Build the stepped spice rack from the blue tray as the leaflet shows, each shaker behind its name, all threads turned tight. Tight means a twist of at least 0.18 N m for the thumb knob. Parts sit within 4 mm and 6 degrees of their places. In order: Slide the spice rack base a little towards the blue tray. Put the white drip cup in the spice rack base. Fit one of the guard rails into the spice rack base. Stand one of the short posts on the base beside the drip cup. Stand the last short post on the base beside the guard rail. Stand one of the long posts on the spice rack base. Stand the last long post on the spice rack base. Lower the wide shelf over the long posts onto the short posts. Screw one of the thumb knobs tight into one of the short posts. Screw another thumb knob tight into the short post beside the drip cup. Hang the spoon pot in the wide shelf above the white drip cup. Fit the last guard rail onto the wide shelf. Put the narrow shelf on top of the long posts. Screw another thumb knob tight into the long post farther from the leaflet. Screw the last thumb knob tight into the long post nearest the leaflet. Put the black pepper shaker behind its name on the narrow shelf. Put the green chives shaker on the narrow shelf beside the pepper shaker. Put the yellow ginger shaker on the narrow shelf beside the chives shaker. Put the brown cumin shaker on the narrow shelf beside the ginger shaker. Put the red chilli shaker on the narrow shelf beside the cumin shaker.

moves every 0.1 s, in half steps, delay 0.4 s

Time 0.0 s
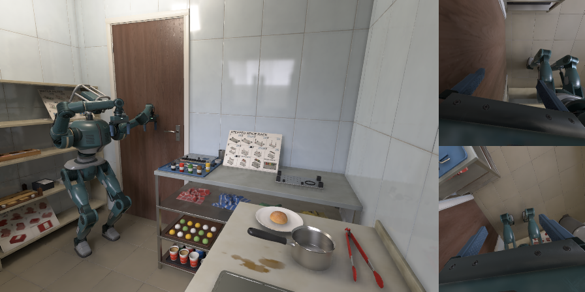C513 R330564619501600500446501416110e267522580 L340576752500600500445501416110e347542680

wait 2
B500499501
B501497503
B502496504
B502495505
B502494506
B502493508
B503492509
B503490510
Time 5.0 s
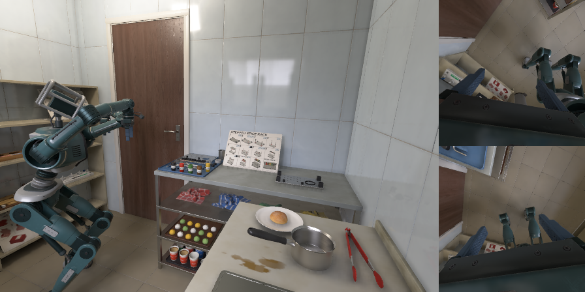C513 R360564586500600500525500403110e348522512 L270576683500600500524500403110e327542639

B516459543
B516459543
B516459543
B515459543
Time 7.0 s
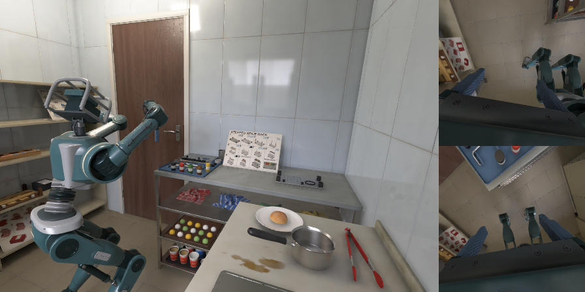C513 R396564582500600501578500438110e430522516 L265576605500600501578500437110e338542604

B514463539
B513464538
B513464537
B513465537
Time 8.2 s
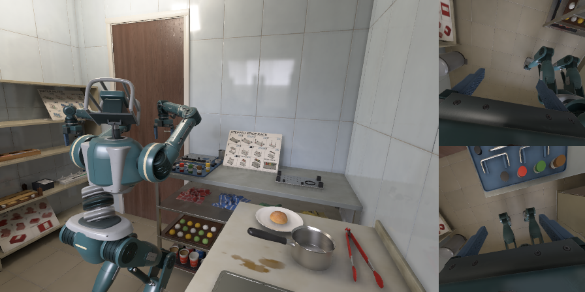C513 R414564590500600500595500467110e468522539 L283576567500600500594501467110e351542591

B510472530
B510472529
B510473528
B509474527
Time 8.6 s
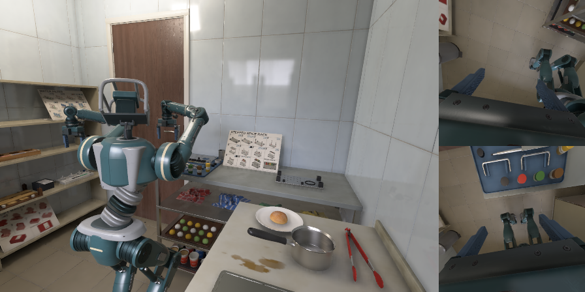C513 R418564593500600500597500477110e477522547 L290576558500600500597501476110e356542588

B508476525
B508477524
B508477524
B508478523
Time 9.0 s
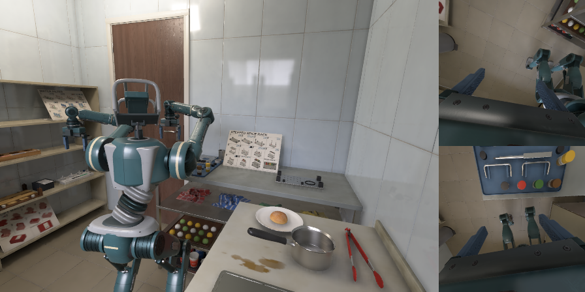C513 R423564597500600500599501486110e484522556 L298576549500600500599501486110e360542586

B508479522
B507481520
B506482519
B506483518
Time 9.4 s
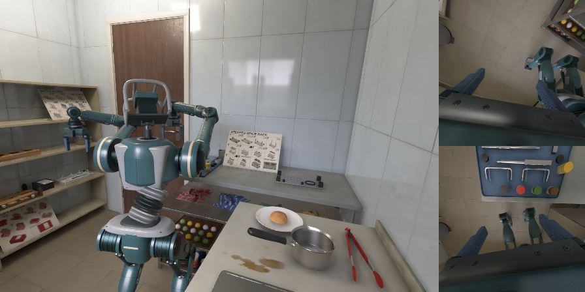C513 R425564599500600500600500493110e490522563 L304576544500600500600500492110e364542584

B506484517
B505485516
B505486514
B504487513
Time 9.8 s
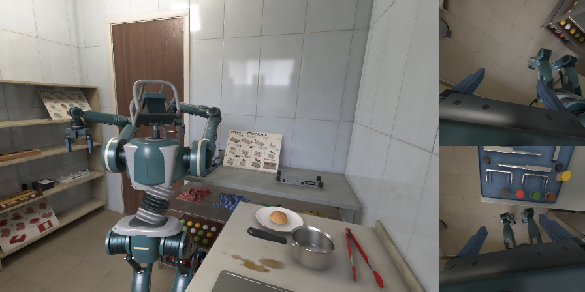C513 R427564602500600500600500499110e494522569 L309576539500600500600500498110e367542583

B504488512
B503490511
B503491510
B503492508
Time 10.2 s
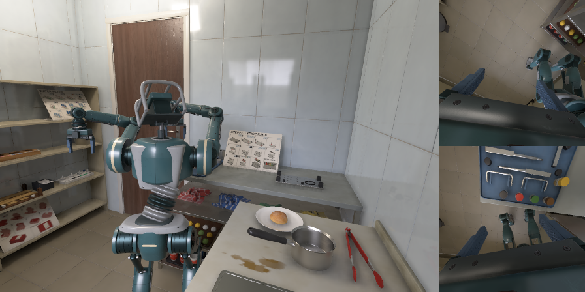C513 R429564604499600500600501504110e497522574 L315576536499600500600501503110e369542583

B503493507
B502494506
B501496505
B501497503
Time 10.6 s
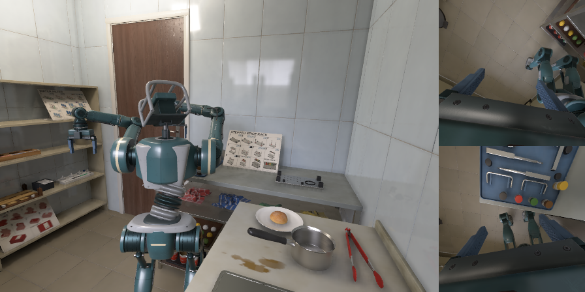C513 R430564605499600500600500507110e499522578 L318576534500600500600500506110e371542582

hold
hold
hold
hold
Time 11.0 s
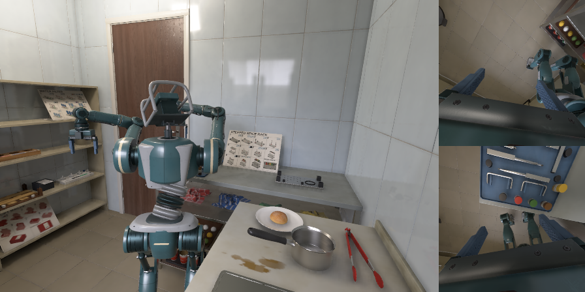C513 R430564606499600500600501508110e500522579 L319576533499600500600501508110e372542582

R500498500 L500496500
R500490500e500490500 L500490500e500490500
R500478500e500478500 L500480500e500478500
R500468500e500466500 L500468500e500468500
